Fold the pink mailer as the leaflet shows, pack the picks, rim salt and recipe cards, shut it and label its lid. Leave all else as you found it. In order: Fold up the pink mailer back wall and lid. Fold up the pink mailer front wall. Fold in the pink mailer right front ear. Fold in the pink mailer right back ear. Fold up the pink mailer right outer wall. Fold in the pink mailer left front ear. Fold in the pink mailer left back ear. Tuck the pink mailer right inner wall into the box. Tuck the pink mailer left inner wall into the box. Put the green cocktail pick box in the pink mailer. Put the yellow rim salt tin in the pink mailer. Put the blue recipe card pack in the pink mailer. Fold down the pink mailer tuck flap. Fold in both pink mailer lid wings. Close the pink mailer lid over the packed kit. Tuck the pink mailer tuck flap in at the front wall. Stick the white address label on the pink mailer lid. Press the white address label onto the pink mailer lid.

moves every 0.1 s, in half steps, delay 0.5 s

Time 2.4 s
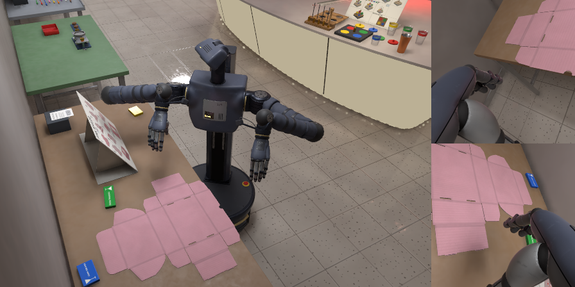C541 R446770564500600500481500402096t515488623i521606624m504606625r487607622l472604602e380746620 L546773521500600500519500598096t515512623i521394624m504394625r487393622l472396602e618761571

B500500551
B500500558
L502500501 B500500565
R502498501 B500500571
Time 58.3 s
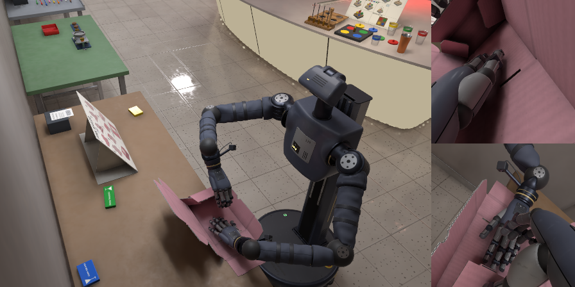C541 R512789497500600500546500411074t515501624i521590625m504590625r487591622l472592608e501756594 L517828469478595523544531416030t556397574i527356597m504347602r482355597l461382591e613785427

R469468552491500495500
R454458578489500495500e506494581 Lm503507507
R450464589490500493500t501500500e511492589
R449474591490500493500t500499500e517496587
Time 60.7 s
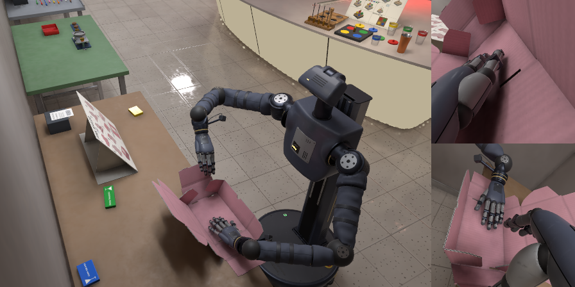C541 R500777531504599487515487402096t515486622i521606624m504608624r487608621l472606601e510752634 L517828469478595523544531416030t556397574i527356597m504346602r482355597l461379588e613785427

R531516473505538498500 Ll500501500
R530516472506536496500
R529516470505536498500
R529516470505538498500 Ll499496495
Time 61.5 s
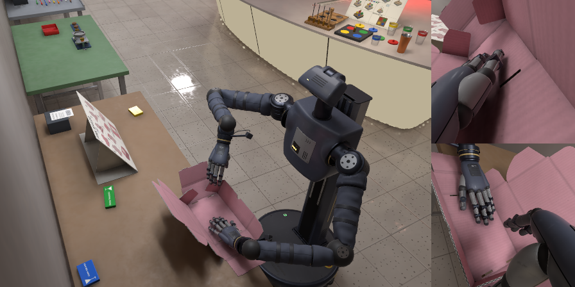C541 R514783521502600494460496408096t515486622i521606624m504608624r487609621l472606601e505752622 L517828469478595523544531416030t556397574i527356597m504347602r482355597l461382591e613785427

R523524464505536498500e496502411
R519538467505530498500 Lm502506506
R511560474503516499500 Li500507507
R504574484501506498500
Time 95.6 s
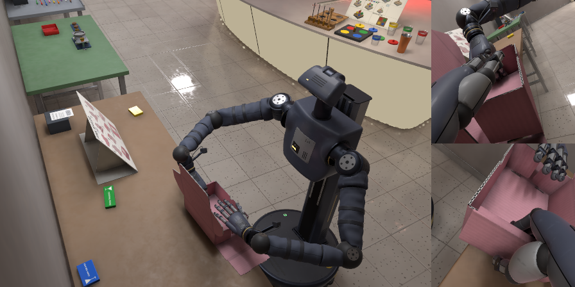C541 R490813519512599507554500416007t516539623i521560624m504561624r488566621l473561609e504770604 L525804479480586547559549436030t555397575i526357597m504347602r482355598l460378586e623782423

L504434511491470504500
Rt500503499 L500466504496484503500
hold
hold
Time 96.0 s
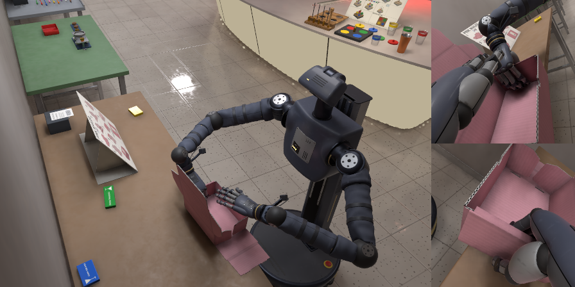C541 R491813519514599508554499416007t516538623i521560625m504560623r488566621l473561609e504770602 L526786482467589530573544448030t555396575i526357597m504347602r482355598l460377585e627770417

hold
hold
hold
hold
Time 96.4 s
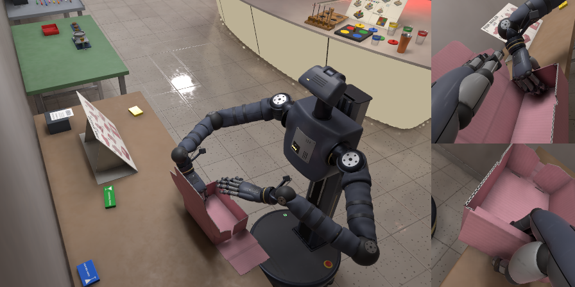C541 R491813519514599508554499416007t516538623i521560625m504560623r488565621l473561609e504770602 L527777483461590521579544456030t555396575i526357597m504347602r482355598l460377585e626766416

hold
Lt503501500
Lt522518507i499503503m500502502
Lt530550523i497508506m500508504r502503502l501499500
Lt513583537i495511508m500514505r503509505l504499499
Rt500504499m500503502 Lt471602533i496510506m500518503r504509505l507498499
Lt437594512i498506504m499511501r503509504l507498498
Lt442558498m499506500r502506502l505499499
L496502498t466530489m500503500
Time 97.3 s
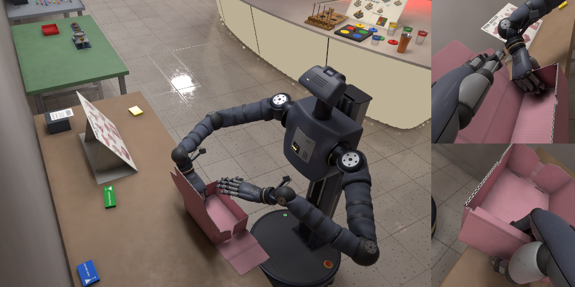C541 R491813519514599508554499416007t516538623i521560625m504560623r488565621l473561609e504770602 L527777483462590521578544456037t567405579i526358599m504348603r482355598l460377585e626767416

Lt487511492
Lt499505495
Lt496501497
L497502505t498496503i500505504m500506504r500505504l501503504
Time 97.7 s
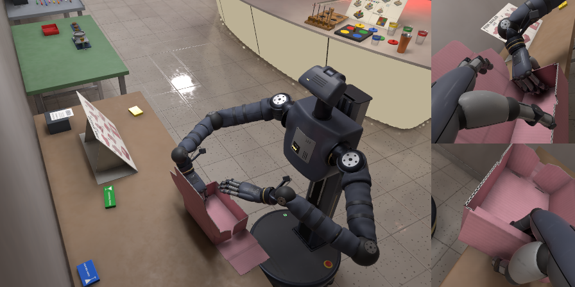C541 R491813519514599508554499416007t516538623i521560625m504560623r488565621l473561609e504770602 L527777483462590521578544456096t539518616i521370607m504367608r487367604l468375583e626767416

L493508519500496500500t497488509i500512510m500512510r500512510l503509510
L488512532500494500500i500512510m500512510r500512510
L486512540499492502500t500491507i500512509m500512509r500512509l502511510
L485512542499492502500t500494504i500513509m500513508r500512508l500511509
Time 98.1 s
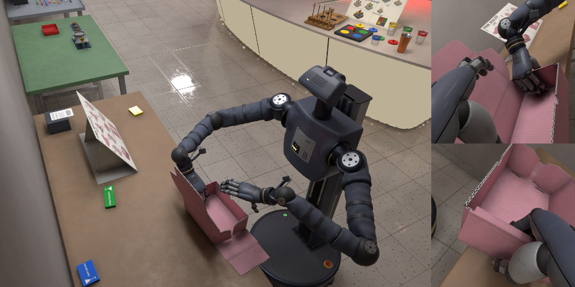C541 R490813519514599508554499416007t516538623i521560625m504560623r488565621l473561609e504770602 L526778483462590521578544456096t518536607i521370607m504370608r487369605l469375584e626767416

L485514542502492501500i500513507m500513506r500513506l500511508
L486514540502492501500t500496502i500513505m500513504r500513504l500510506
L486512540501492503500t500496503i500512503m500512502r500512502l501511506
L486512540499492502500t500493504i500509501m500512500r500512501l500506504
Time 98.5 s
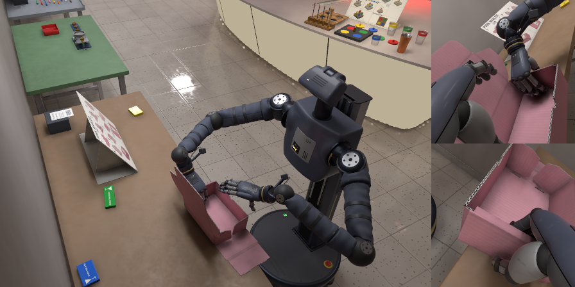C541 R490813519514599508554499416007t516538623i521560625m504560623r488565621l473561609e504770602 L525779488461590520580544459096t515526615i521381617m504381618r487381614l472384593e620770418

L485514539500494500500t500492504i500513500m500512500r500512500
L484514541502494501500t500485504i500511500m500512500r500511500l500502501
L486514540502492501500t500487502i500511500m500512500r500511500l500509503
L486514540499492502500t500490501i500512500m500512500r500512500l500512503
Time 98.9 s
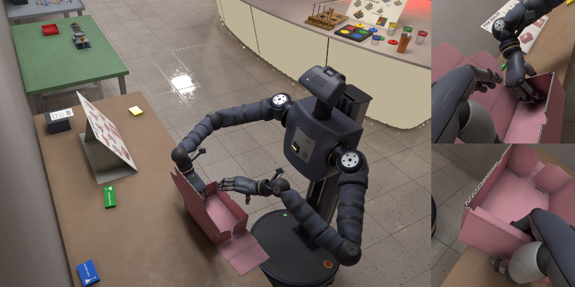C541 R490813519514599508554499416007t516538623i521560625m504560623r488565621l473561609e504770602 L522782497459589518582545464096t515520619i521397625m504397625r487396621l472397603e612777423

L485512539499490502500t500489500i500512500m500512500r500512500l500513502
L485514537501490503500t500489500i500512500m500511500r500512500l500509499
L486514533501488503500t500489500i500505500m500505500r500505500e472524537
Rt500505498 L485512526500486504500t500489500i500504500m500504500r500504500l500506499e475522537
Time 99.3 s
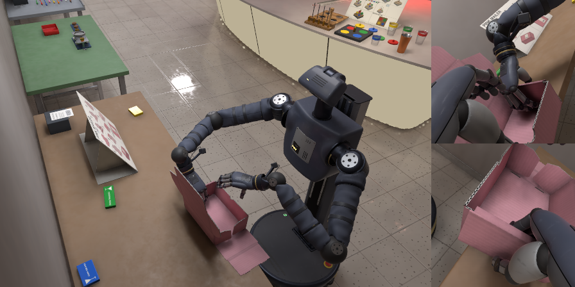C541 R490813519514599508554499416007t516538623i521560625m504560623r488565621l473561609e504770602 L519784506457589517583546468081t515507624i521412625m504412625r487411622l472404607e603784430

L486512524500484504500t500489500e477524536
L486512520500484504500t500489500
L486510518500486504500t501491499i500505499m500503499
L487510516501486507500t500497500i499500500m499500500
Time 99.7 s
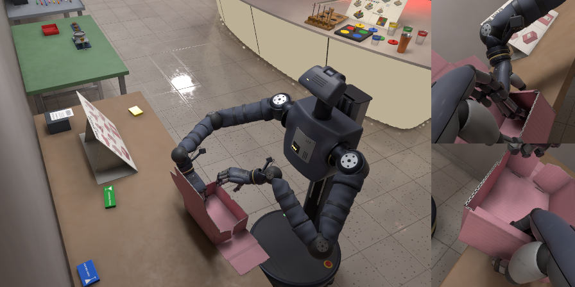C541 R490813519514599508554499416007t516538623i521560625m504560623r488566621l473561609e504770602 L516787514455588514584547475052t515494625i521427626m504427625r487426622l473421610e596789438

L487512516501486507500t500493499i500503500m500501500
L486510515500484504500t499500500i500497500m500498500
L486510515500484504500m500499500
L487510516500486504500t500502500
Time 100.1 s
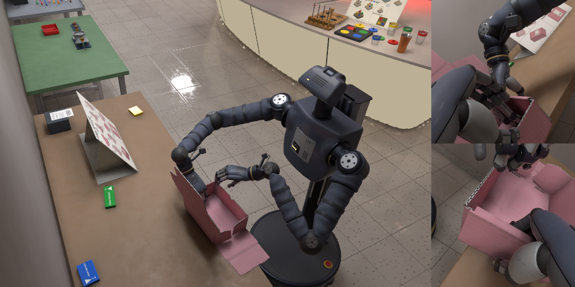C541 R490813519514599508554499416007t516538623i521560625m504560623r488566621l473561609e504770602 L513789519450586508585550485037t515481625i521429626m504429625r487428622l473426609e592794446

L487512516500486504500
L486510515500484504500
L486510515502484505500
L488510514502486505500
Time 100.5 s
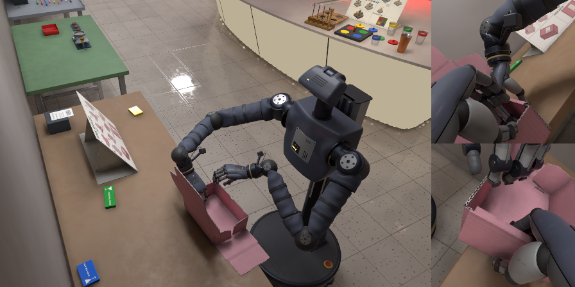C541 R490813519514599508554499416007t516538623i521560625m504560623r488566621l473561609e504770602 L510791522446584503584554494032t515476624i521430625m504429625r487428622l473426609e589799454

L492516507
L495520502
L496522498
L498522499
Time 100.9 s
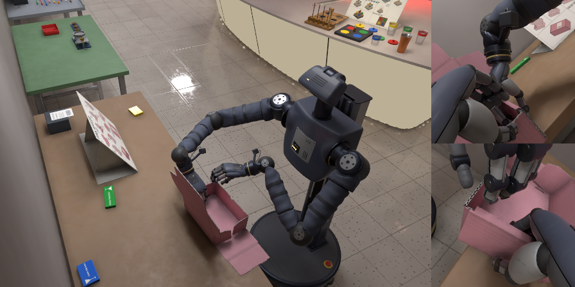C541 R490813519514599508554499416007t516538623i521560625m504560623r488566621l473561609e504770602 L508793525443582497582557504034t515477624i521428625m504429625r487428622l473426609e587802462

L501520498
L501522498e505502494
L499526497499500497500
R501516503504498497500 L499530497m500505500
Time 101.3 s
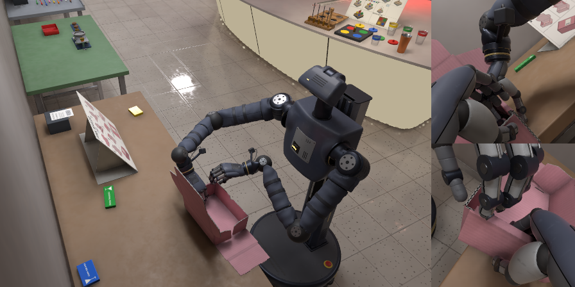C541 R490813519514599508554499416007t516538623i521560625m504560623r488566621l473561609e504770602 L506796527442581494581558508034t515477624i521428625m504429625r487428622l473426609e588804464

L497534496m500506501
L496536498m501508501
R499516502 L495536497m501510501
Li500501500m501512500
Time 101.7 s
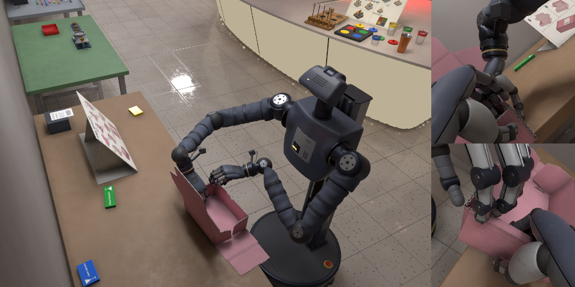C541 R491813519513599508554499416007t516538623i521560625m504560623r488566621l473561609e504770602 L507798527440580494580560508036t515477624i521428625m504425625r487428622l473426609e589805463

Lm501514500
Li500502500m501516499
Lm501517499
Li500503501m501519499
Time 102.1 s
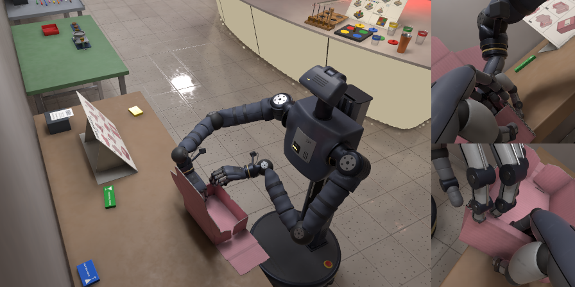C541 R491813519513599508555499416007t515538623i521560625m504560624r488565621l473561609e504770602 L508799527438578494578562508039t515477624i521427625m503421625r487428622l473426609e590806463

Li500503500m501520498
Lm501520498
Lm501521496
Rt501509497i500497499 L493532496m501522496
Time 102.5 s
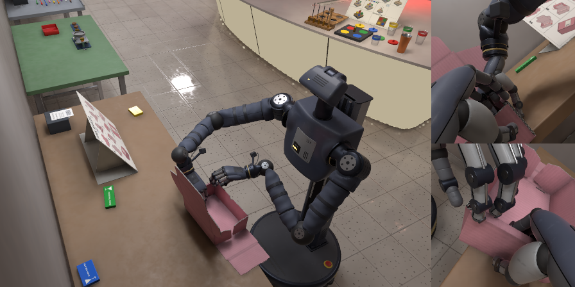C541 R491813519514599508555499416007t515538623i521560625m504560624r488565621l473561609e504770602 L508799527438578494578563508039t515477624i521427625m504421626r487428622l473426609e590806463

Rt502520491i499491497m500500501r500499500l500499500 L494520499m501522495
Rt504531484i499485495m500496500r500498500 L496506500i499502500m501523495
Rt505532482i499485494m500495499r500497500l500499500 L497494501i499501500m501522494
R500514500t503523489i500490496m500497499r500498500 L503482499502504492500t500505500i500494500m501515494r500495500l500495500
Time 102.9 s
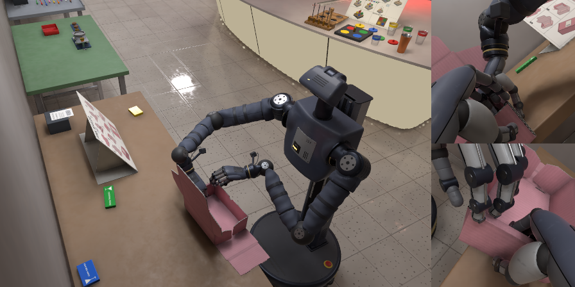C541 R491813519514599508555499416007t515538623i521560625m504560624r488565621l473561609e504770602 L508799527438578494577563508037t515477624i521429626m504423627r487428622l473426609e590806463

R500506500t501506498i500497499m500499500r500499500 L509470491500514487500t500513501i500485500m500500497r500487500l500487500e487474473
R500498500t500498500i500501500m500502500r500502500l500501500 L512460481500526482500t500518501i500480500m499479503r500482500l500483499
R500490500t500496500i500502500m500503500r500503500l500503500 L517462471500532482500t500515500m499475504
R503482499t500496500i500503500m500504500r500505500 L523468464499534484500m499482502
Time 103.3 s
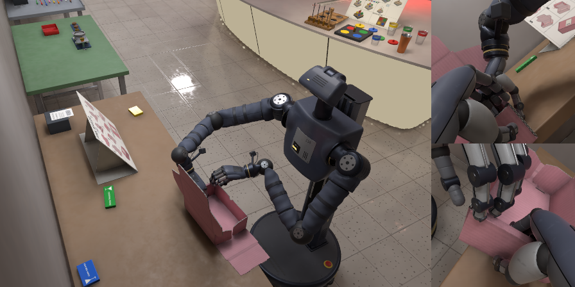C541 R491813519514599508555499416005t516540622i521558625m504560623r488565621l473560609e504770602 L507798527440579493579561508033t515477624i521430626m504429627r487428622l473426609e589805464

R504486497503502499500t500494500i500504499m500505500r500505500l500506500 L525474450498534486500m500486500l500499500
R503494495505502498500t500484501i500513500m500514501r500513501l499514500 L525482441497534487500l500499500
R505498491508500497500t499476502i500521501m500517502r500519501l499522500 L525486434497534487500
R505498491508500497500t499473502i500524501m500522502r500517501l499521500 L526488430497534487500
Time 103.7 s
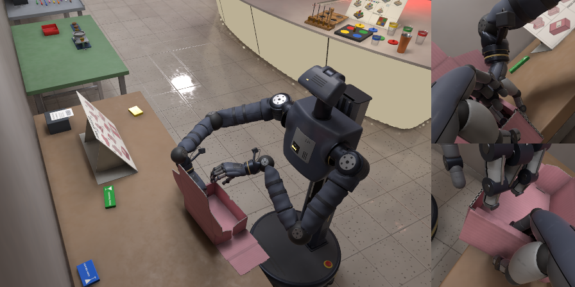C541 R490813519515599509555500416008t516538622i521560625m504561624r488566621l473560609e504769602 L509792525447585501585553497056t515492625i521414626m504428625r487413622l473411609e587798455

R504500493508502497500r500513500l501514499 L532490424497532487500
R505500491505502498500t500490500m500509500r500505500 L537492418498530490500
R506498492505500498500l501503499 L543496414499526493500e592442437
R506498492505500498500i500501500 L547502412498522495500
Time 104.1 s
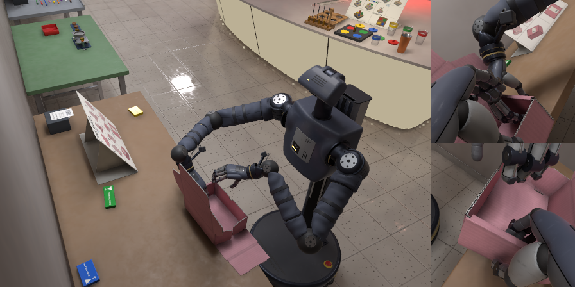C541 R491810518515598512554501416028t516527623i521569625m504571624r488576621l472571610e503768600 L515787514458590511586544474072t515497624i521410626m504411625r487409622l473408608e596788437

R505498491506500496500t500499500 L548504410496520496500
R505498491506502496500 L550506411496520494500
R505498491507502499500l500501500 L549506413498520495500
R504500493507500499500 L547504412498520495500
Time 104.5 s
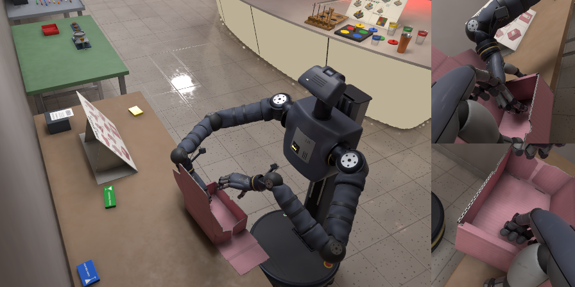C541 R492810517517597516554505416070t515505625i521589625m504589626r488591622l473589609e503767597 L523785498468593518581536454073t515497624i521410626m504410625r487409622l473407608e613776422

R503508495l499501500 L547504412496522494500
R501516498 L547504412496522496500
R499518502 L549504413496520494500
R501516503 L544504422498518495500
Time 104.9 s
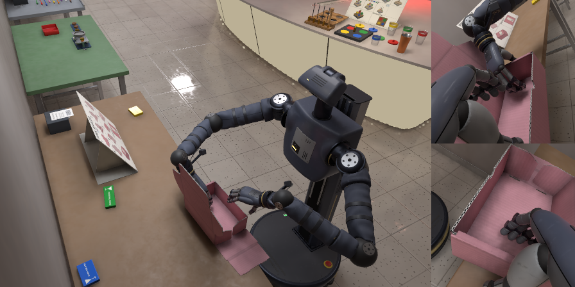C541 R493809515520596521553508416072t515503625i521590626m504590626r488591622l473591608e503766593 L534785478474595520574533441073t515497624i521410626m504410625r487409622l473407608e633767416

R501516503r499500500 L526504453499512497500
hold
Rm500501500
Rt501500500r498501501
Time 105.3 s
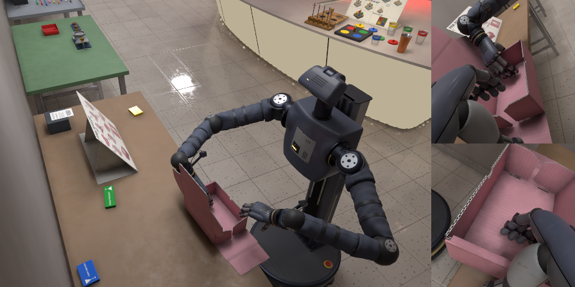C541 R494811514520595523553509416072t515503625i521590626m504590626r488591622l472592608e503767592 L544786459479596521565529430073t515497624i521410626m504410625r487409622l473407608e645762415

L500502500
hold
Rm499501500 L505524491499500497500
R499514502m499502500 L512560481496500496500
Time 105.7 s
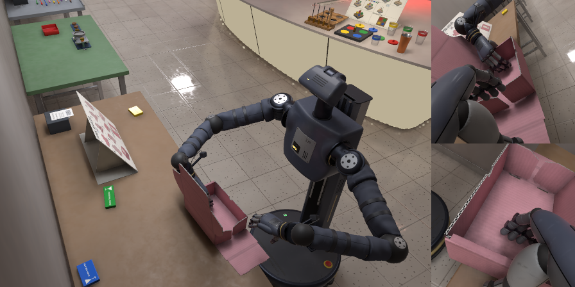C541 R494811514520596522553508416072t515503625i521590626m504589625r489590621l472592608e503767592 L549786451482596522560528425073t515497624i521410626m504410625r487409622l473407608e647761415

Rr497501501 L515580479500504500500
Rr497502501 L512580481507510504500
Rm500501500 L507574486515514510500
L505568491521516513500e498532508
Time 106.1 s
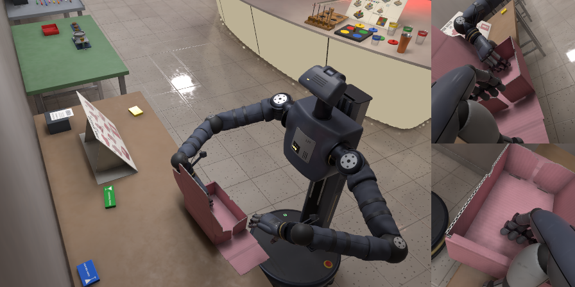C541 R494811514520596521553508416072t515503624i521590626m504590625r488590621l472592608e503768592 L550788450483596521560527425073t515497624i521410626m504410625r487409622l473407608e648761416

Rt500501499e498494499 L503562495522516514500
L498558499522516514500
Rr497503501 L486542511515512510500
Rt499500500m500499500 L473520522506506505500
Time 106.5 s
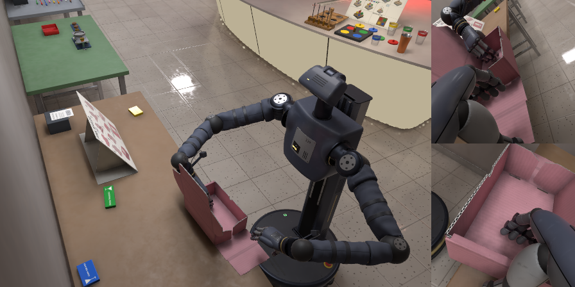C541 R494811514520596521554507416073t515503624i521590626m503591625r488590621l472592608e503768592 L553804447481594527555533423073t515497624i521410626m504410625r487409622l473407608e650766417

L474492525
Rt500500501r496504501 L481464520
L485442512498498499500t500499500
Rr496505501 L483432512499498497500
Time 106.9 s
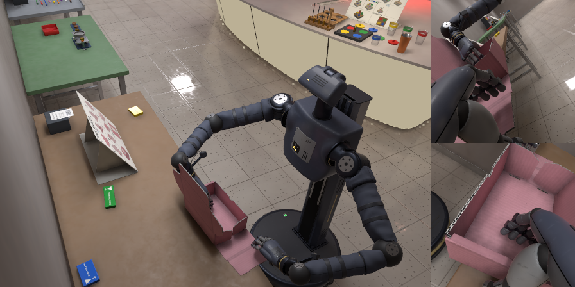C541 R494811514520596521554508416072t515504624i521590626m504591625r488589622l472592608e503767592 L552815448476587543542549424073t515497624i521410626m504410625r487409622l473407608e647775420

R498516504 L478428518497496496500t499495501
L469424527493496496500t498495501e477474488
Rr497505500 L461426536491498495500t498494501
Rr497505500 L457430545490498493500
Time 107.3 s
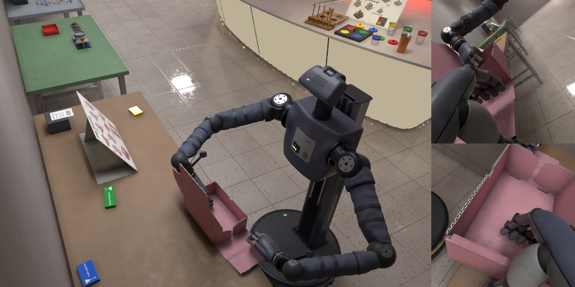C541 R494811514520596521554508416072t515503624i521590626m504590625r488589622l472592608e503767592 L549809452476587543542549424076t516500624i521410626m504410625r487409622l473407608e644775419

L451442553488496492500t498495500
Rr497505500 L444454561484494492500
L442466567483494489500
L440476570483494489500t499498500
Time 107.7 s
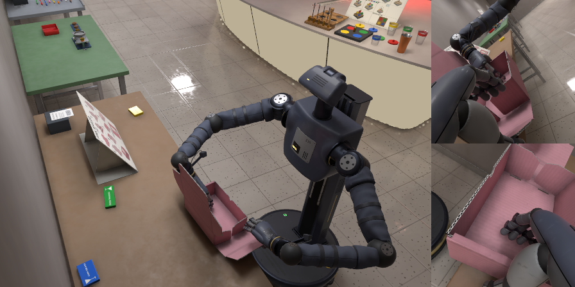C541 R494811514520596521553507416072t515503625i521590626m504590625r487590622l472592608e503767592 L543793457478590538545544422073t516498625i521410626m504410625r487409622l473407608e639770417

R500514500r498505501 L439490572481494488500t499499500e402476517
L438504574479496487500e397476526
L441514571479496487500t499500500e402482533
L446522567481496488500e411484538
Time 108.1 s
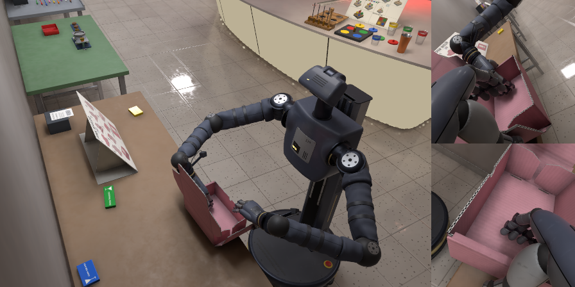C541 R494811514520596521553508416072t515504625i521590626m504590625r487591621l472592608e503767592 L532783470483595527550532420070t515495625i521410626m504410625r487409622l473407608e622767417

L461518545488498494500
L481510520
R501514503 L496504504t500495500
hold
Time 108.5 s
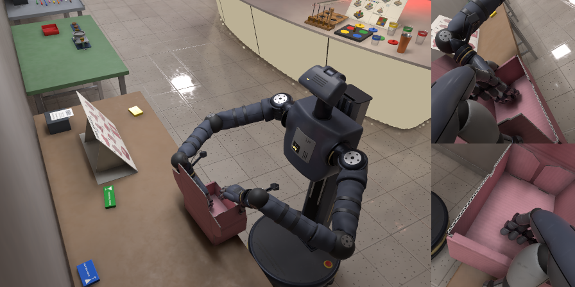C541 R494811514520596521553508416072t515504625i521590626m504590625r487590622l472592608e503766592 L520783485492599512556515418073t515498624i521410626m504410625r487409622l473407608e601763422

Rr498506500 L498502499t500494500
hold
Lt501495501
Lt501495501
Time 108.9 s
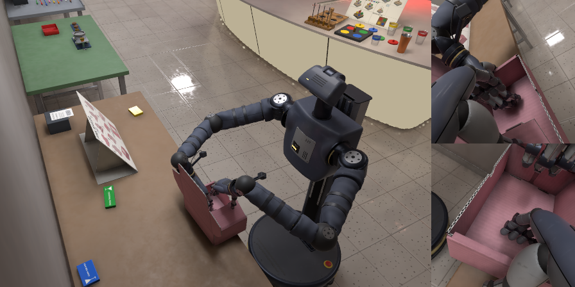C541 R494811514520596521553508416072t515504625i521590626m504590625r487591622l472592608e503766592 L515785491495600506557508418074t514499624i521410626m504410625r487409622l473407608e593761426

L512496477
L533484443498500499500
L549482417t501498500
R503514499r498504501 L555488409504500502500t501500500
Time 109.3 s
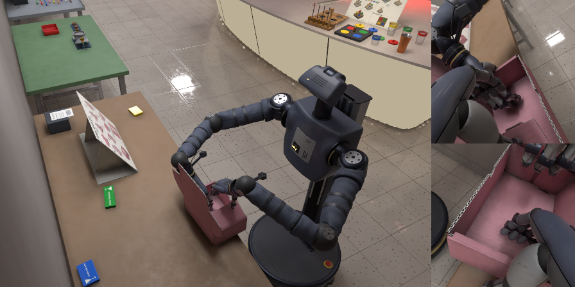C541 R494811514520596521553508416072t515504625i521590626m504590625r487591621l472592608e503766593 L515785491495600507557508418073t514497624i521410626m504410625r487409622l473407608e593761426

L556498407507500504500
L555504409509500505500t501501500e595500472
L554496411509502505500t500503500e590494478
L553484413507502504500e580488484
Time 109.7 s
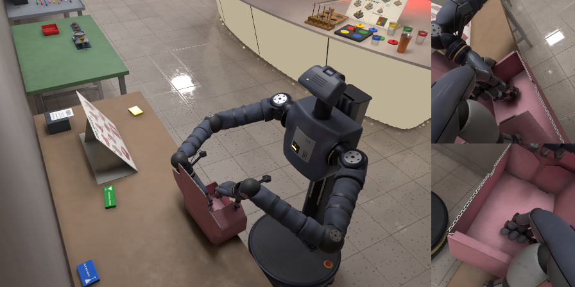C541 R494811514520596521553508416072t515504625i521590626m504590625r487592621l472592608e503766593 L521782481495600506557507418069t515493625i521410626m504410625r487409622l473407608e601760421

L538482434505500503500
Rr498505500 L515492470
hold
hold
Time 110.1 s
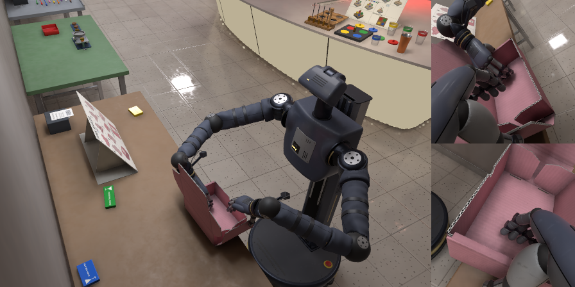C541 R494811514520596521553508416072t515504625i521590626m504590625r487591622l472592608e503767593 L534781462491599512556515418070t516494625i521410626m504410625r487409622l473407608e622760415

hold
hold
L506492461499496497500t500501500r500501500l500501500
L514486424497492496500t500496500i500502500m500502500
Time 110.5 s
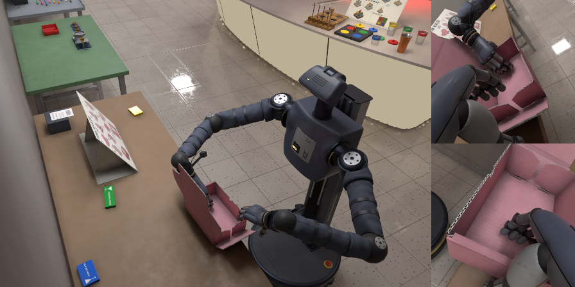C541 R494811514520596521553508416072t515504625i521590626m504590625r488591621l472592608e503766593 L539779453489598514556518419072t515496625i521410626m504410625r487409622l473407608e629759414

L520496412504494502500t500499500i500501500m500501500
L523516420512500508500t500495500i500503500m500502500
L525536432519506512500t500502500i501500500m500499500
L521552450523508516500
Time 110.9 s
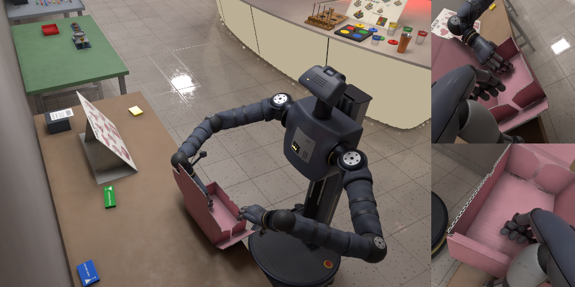C541 R494811514520596521553508416072t515504625i521590626m504590625r488591621l472592608e503766593 L540778451490599513557517419072t515496625i521410626m504410625r487409622l473408608e630758414

L507564477525506517500i500499500m500499500e526524506
L495570502523504516500
Rr498505501 L487568516521502513500
L485560521517500511500
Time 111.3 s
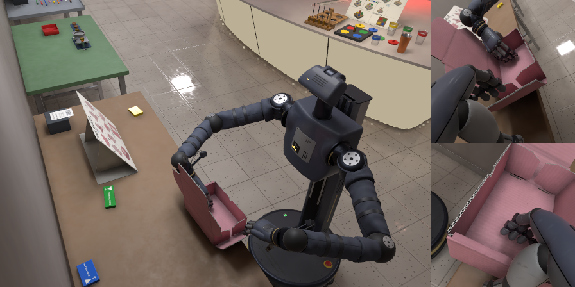C541 R494811514520596521553508416072t515504625i521590626m504590625r488591621l472592608e503766593 L545780434485597521556526421067t515493625i521412626m504411625r487410622l473408608e637759414

L489536512
L496514503
hold
hold
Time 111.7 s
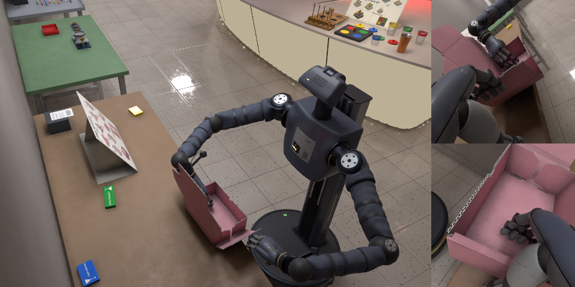C541 R494811514520596521553508416072t515504625i521590626m504590625r488591621l472592608e503767593 L545794433475589538549545426071t515496625i521411626m504411625r487410622l473408608e641766416

L497500501
L496498504502500501500
L486492520509504505500
L473484536516506508500
L468482546519506512500
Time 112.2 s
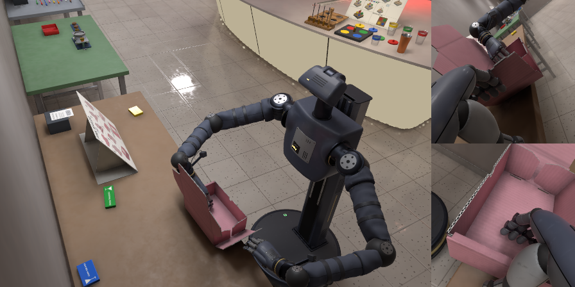C541 R494811514520596521553508416072t515504625i521590626m504590625r488591622l472592608e503767593 L543799435472587541548549428071t515496625i521411626m504411625r487410622l473408608e640769417

L467482548521502513500
L468482549521500513500
L468482549521500513500e482520509
L468490549519500512500e480528512
